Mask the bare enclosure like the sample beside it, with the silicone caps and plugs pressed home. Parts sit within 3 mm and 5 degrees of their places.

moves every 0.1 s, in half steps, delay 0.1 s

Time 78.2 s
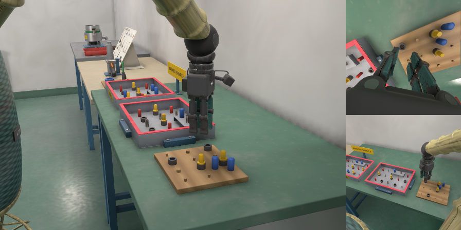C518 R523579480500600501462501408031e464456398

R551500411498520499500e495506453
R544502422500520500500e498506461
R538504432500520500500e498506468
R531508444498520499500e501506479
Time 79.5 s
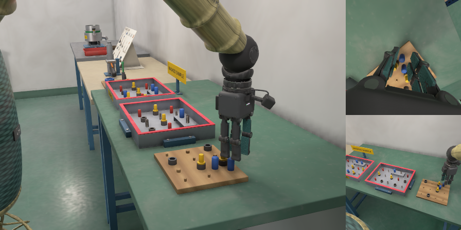C518 R539583450500600500437500422031e464459384

hold
R499498502
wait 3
R500514500
R500528500
R501534503
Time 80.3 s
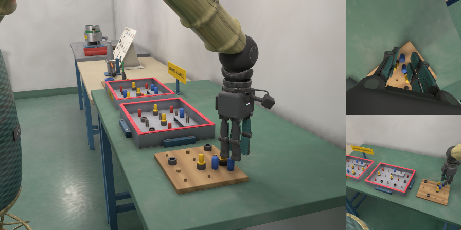C518 R539584450500600500437500422031e465460384

R499528502
R500516500e507510500
R500504500
hold
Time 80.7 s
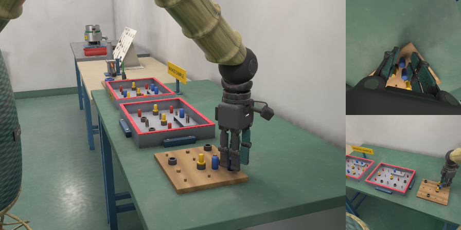C518 R539590450500600500437500422031e467462385

hold
R499500502500500500485
hold
hold
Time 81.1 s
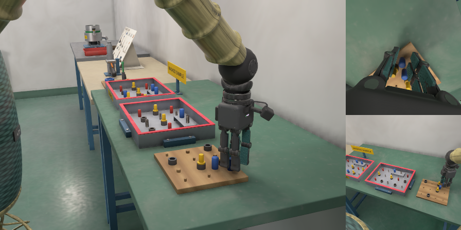C518 R539590450500600500437500422031e467462385

hold
hold
hold
R500480500
R499458502
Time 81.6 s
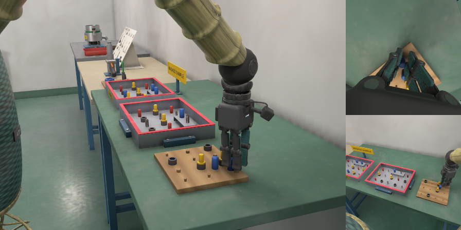C518 R539590450500600500437500422016e467462385

R496440514500494500500e479480492
R490434532500484500500e483482497
R484452562500476500500e495488520
R475476592500472500500e508496545
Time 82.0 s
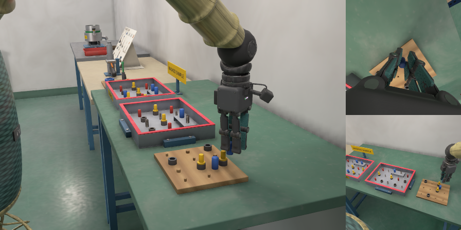C518 R538579454500600500442500419016e463458384

R471492606499470502500e517504557
R473498607500470500500e519506558
R472500605500470500500e521508559
R470500605500468500500e520510561
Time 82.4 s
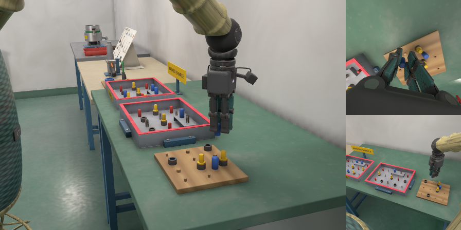C518 R533576476500600500461500408016e466458396

R471500606500468500500e517512561
R471500606503470499500e516514563
R472500605503470499500e516516563
R472500605500470500500e517520566
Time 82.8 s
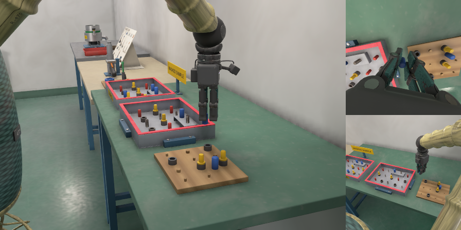C518 R527575496500600499481499402016e470460410

R472500605500470500500e516522568
R473502600502470501500e514522567
R474502590502470501500e512522558
R477504577503470499500e512524549
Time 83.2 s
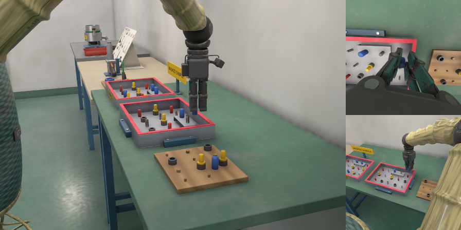C518 R521576522500600499508499400016e473465426

R485510561503474499500e511522539
R489516542500478500500e510522529
R494520522500488500500
R499520506
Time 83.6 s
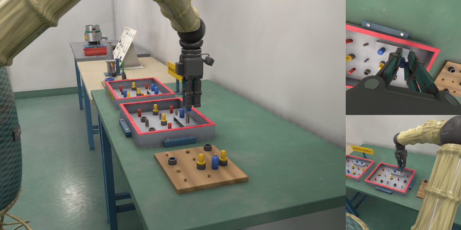C518 R517578536500600500528500404016e475470435

hold
R500504500
hold
hold
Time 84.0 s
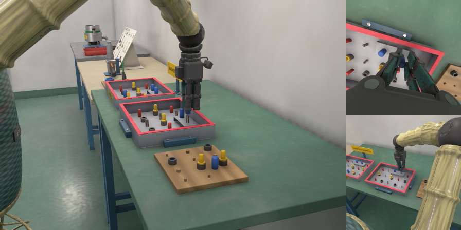C518 R517581537500600500529500404016e476471436

hold
hold
R498498499
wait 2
R500500500
hold
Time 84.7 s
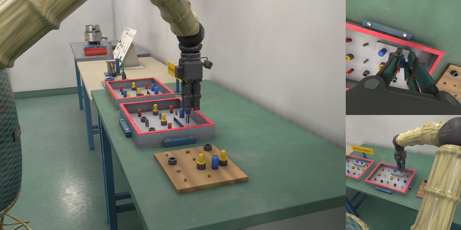C518 R517580537500600500529500404017e476471436

hold
R498502499
R497504501
R499508502
R500510500
R500510500
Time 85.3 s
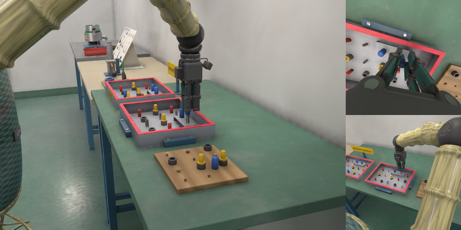C518 R517581537500600500529500404017e476472436

R498510499500500500497
R498506499500500500496
R500502500500500500509
hold
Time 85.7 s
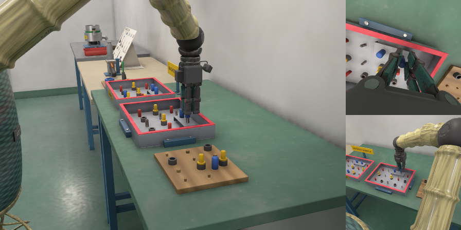C518 R516584537500600500529500404016e476472437

hold
hold
hold
R500516500500500500490
R500534500
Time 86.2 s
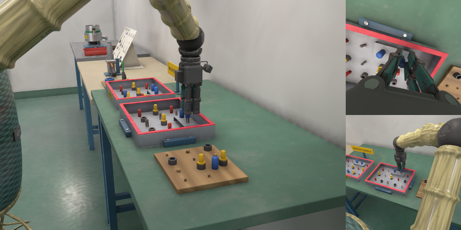C518 R517584537500600500529500404016e477472437

R500542500e513518505
R500536500e514518504
R500530500
hold
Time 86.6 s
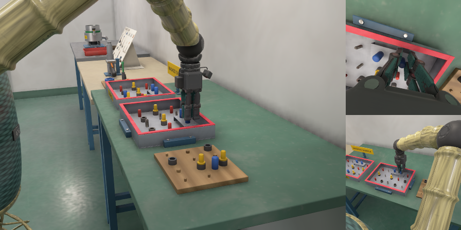C518 R516589537500600500529500404016e478475438

hold
hold
R500510500
R500498500
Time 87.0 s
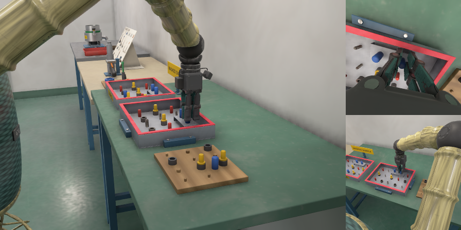C518 R516589537499600500529500404015e479475438

R500494500
hold
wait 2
R500494500501500498511
hold
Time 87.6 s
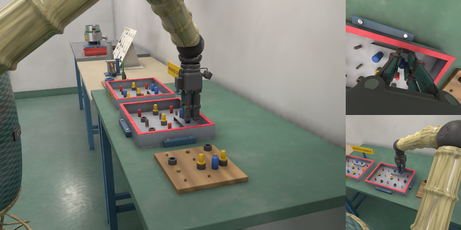C518 R516589537500600500529500404015e478475438

hold
hold
hold
hold
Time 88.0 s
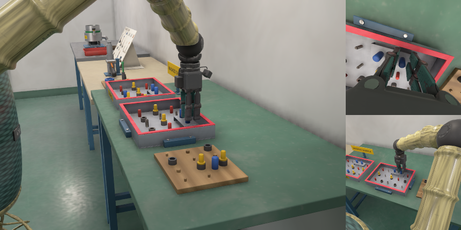C518 R516588537500600500529500404027e478474438

hold
R500482500
R500464496
R505456475500498500500
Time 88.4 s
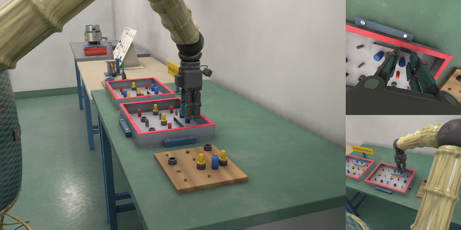C518 R517586537500600500529500404027e477473438

R512462449e497484447
R520478423e502488427
R524492405499498502500e503490418
R526496399e501492417
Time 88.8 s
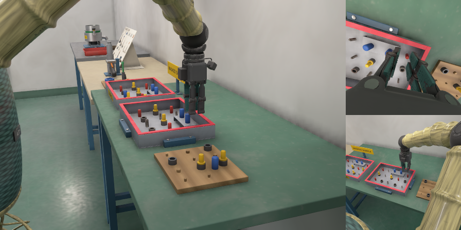C518 R520579523500600500530500405027e476469427

R526498399500498500500e499494416
R526500399500496500500e496496416
R526500399e495500418
R526500402498498499500e493502419
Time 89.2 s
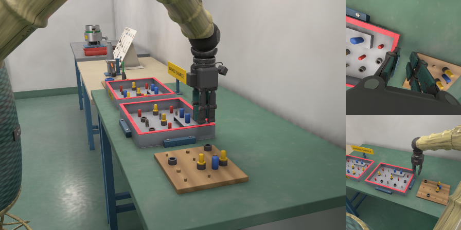C518 R525579503500600501532501405027e476468407

R527500400498498499500e490502419
R526500399e489504421
R523500402499498502500e487506425
R524502414499496502500e488510435
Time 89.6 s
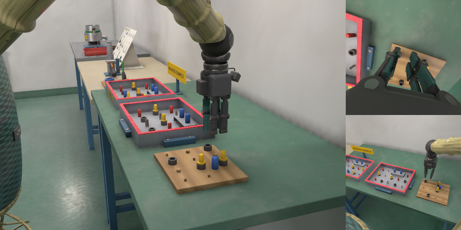C518 R531579478500600501533501406027e474469389

R521504426498496499500e491510445
R514508441e492508458
R511510455498498499500e495508469
R507514472
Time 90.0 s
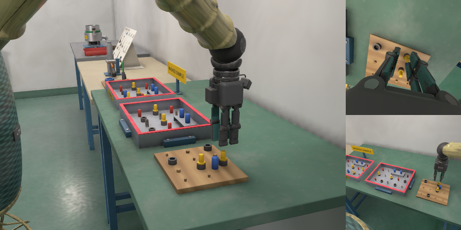C518 R535581463500600501535500406027e472471376

R504514489
R501510498
hold
hold
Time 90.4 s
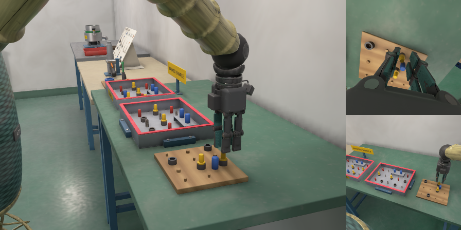C518 R536583460500600500536500407027e472472373

hold
R499512502
R499524502
R500530500
R500528500
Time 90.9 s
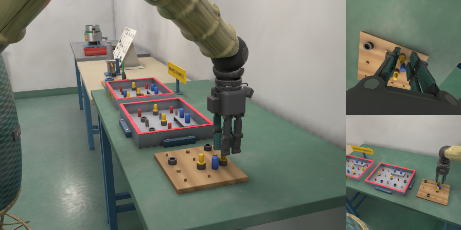C518 R536585460500600500536500407027e473473374

R500516500
hold
hold
hold
R499500502500500500481
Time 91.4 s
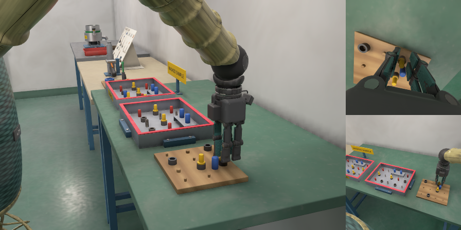C518 R536590460500600500536500407027e474474375

hold
hold
hold
hold
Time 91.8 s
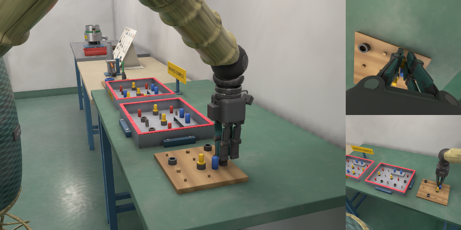C518 R536590460500600500536500407011e474474375

hold
R500482500e496498491
R499462502e488492488
R495444509
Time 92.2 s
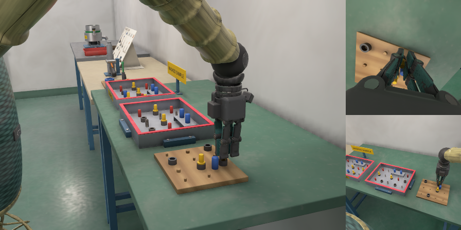C518 R536587460500600500536500407011e474474374

R486438524500502500500
R473450554
R459472576499502502500e499478548
R455490587499502502500e506484560
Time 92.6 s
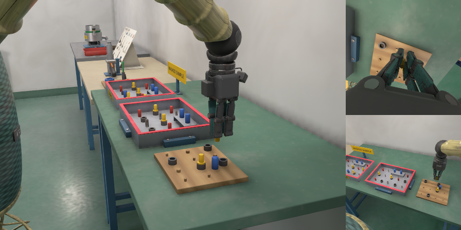C518 R531576468500600500535500406011e470468377

R454498589500504500500e506484564
R451500590
R451500590502502501500
R452500588502502501500e502490567
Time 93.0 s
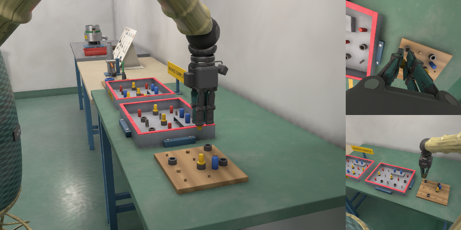C518 R521575488500600499533499405011e471464392

R454502589502502501500e502492567
R454506589502504501500e501494573
R454510584e501496573
R462522571500502500500e503502565
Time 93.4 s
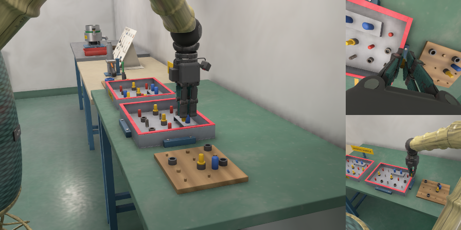C518 R511576508500600500530500405011e471462408

R472532555e506510552
R483540532502502501500e510514534
R494542510e512514519
R498534499e509512508
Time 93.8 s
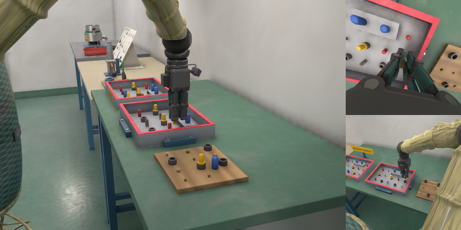C518 R506584518500600500529500404011e472463420

R499524497e507508504
Re503504502
R500502500
hold
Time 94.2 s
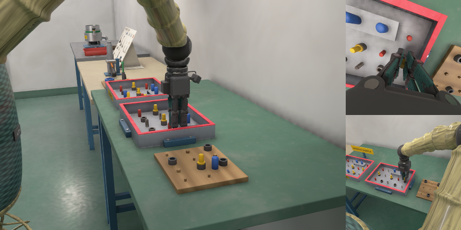C518 R506588518500600500529500404011e473465422

hold
R500500500
R498502499
R498506499
R498508499
R500510500
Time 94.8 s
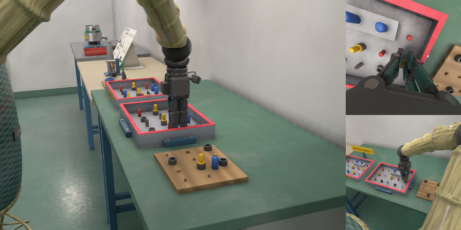C518 R506589517500600500529500404011e474465422

R500510500
R500506500
hold
hold
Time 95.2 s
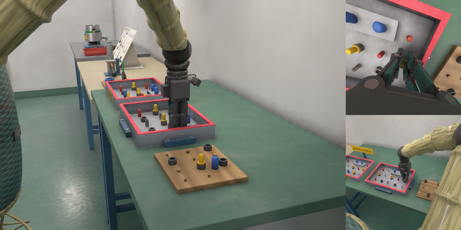C518 R506590517500600500529500404011e474466423

R497504501500500500490
R497510501
R498522499
R498530499
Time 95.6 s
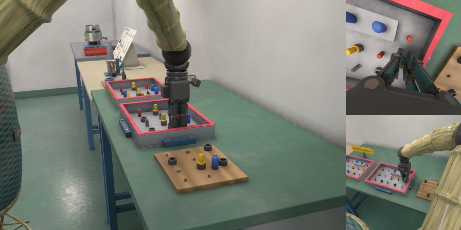C518 R506591517500600500529500404010e474466423

R498526499e510514506
R498526499
hold
hold
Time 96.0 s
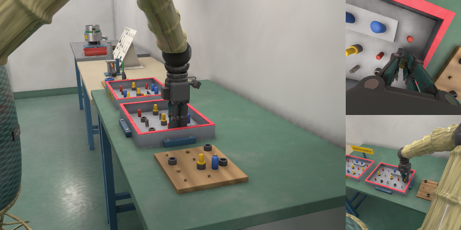C518 R506592517500600500529500404011e475467423

R498510499
R498498499
R498494499
hold
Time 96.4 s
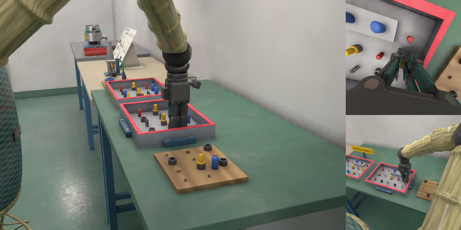C518 R506592517500600500529500404011e474467423

hold
R498494499500500500520
hold
hold
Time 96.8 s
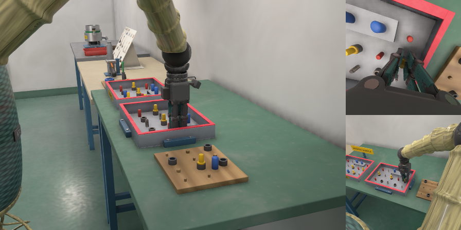C518 R506592517500600500529500404019e474466423

hold
hold
hold
hold
R500482500
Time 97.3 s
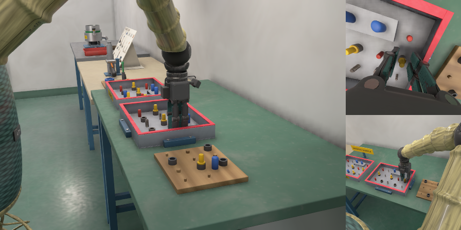C518 R506592517500600500529500404031e474466423

R501462498e491488483
R506446482e488482465
R515446460e486482450
R528462433e490488431
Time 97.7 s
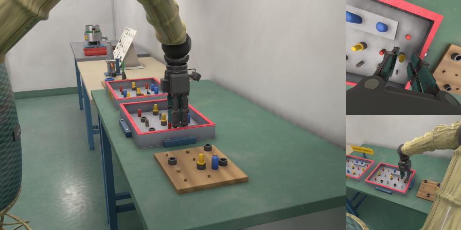C518 R506584516500600500529500404031e472463419

R537484410e497498419
R541496401e499502416
R539498400e495506418
R539500400e493508419
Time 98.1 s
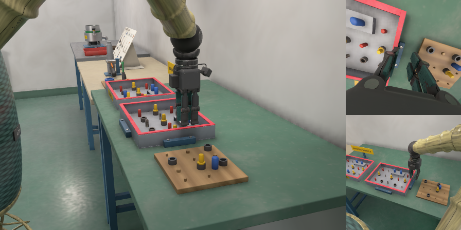C518 R513579498500600501529501404031e471462402

R540500403e492510420
R540500403e490512424
R539500404498500499500e489512428
R534502416e490512438
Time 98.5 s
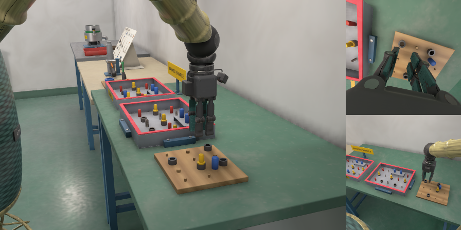C518 R522579476500600501529501404031e469465384

R529504429e493512449
R525508443e494514459
R520510454
R510514471
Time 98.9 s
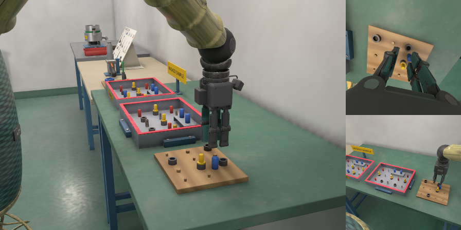C518 R529580459500600501529501404031e467468371

R504514489
R501510498
hold
hold
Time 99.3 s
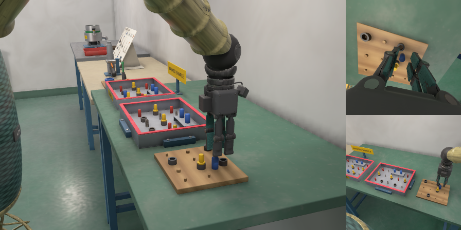C518 R530583455500600500529500404031e467469369

hold
R500514500
R500528500
R500534500
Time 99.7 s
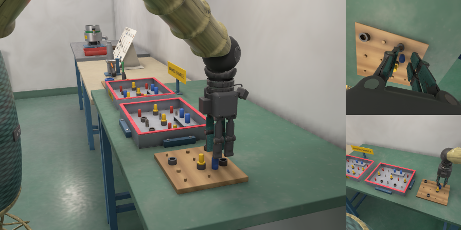C518 R530585455500600500529500404031e468469370

R499530502e512514503
R499516502
hold
hold
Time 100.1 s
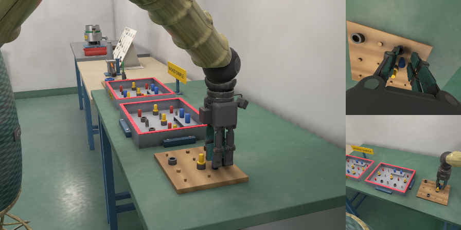C518 R530590455500600500529500404031e470472371

R497500501
R499500502500500500484
R500500500
hold
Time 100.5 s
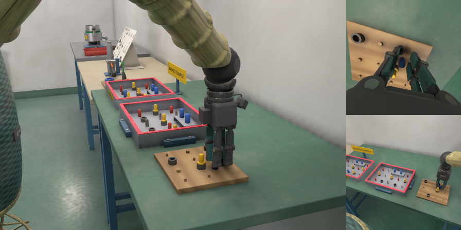C518 R530590455500600500529500404020e470472371

hold
hold
hold
R500480500
R498460503
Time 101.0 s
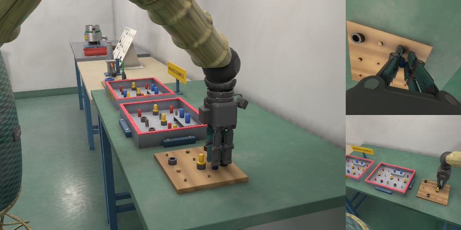C518 R530590455500600500529500404016e470472370

R492440514
R484434530e481474505
R468452558e491474527
R454476584e499474556
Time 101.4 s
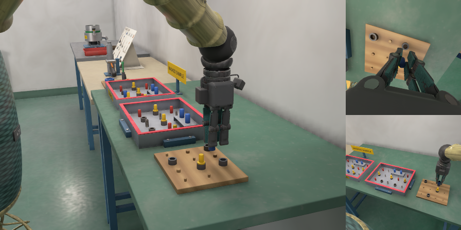C518 R528577460500600500529500404016e466467371

R447492596e505476570
R444498597e505480573
R445500595e505482573
R447500596e504484575
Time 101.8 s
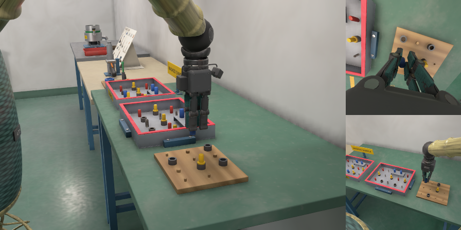C518 R516576480500600500529500404016e466461385

R446500598e503486576
R447500596e501488577
R445500595e499490579
R445500595e497494580
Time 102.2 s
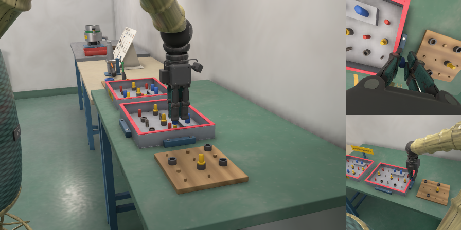C518 R504576502500600500529499404016e467458403

R447500596e494496580
R447500596e493496582
R448500595e491498581
R448504590e491502578
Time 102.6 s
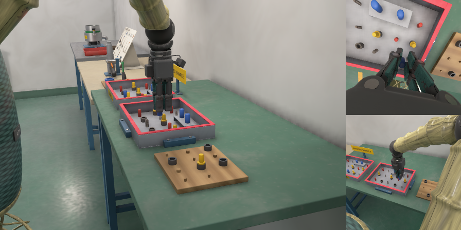C518 R493576523500600500529499404016e465457422

R455512580e492508572
R463518566e494510564
R472528546
R485534528
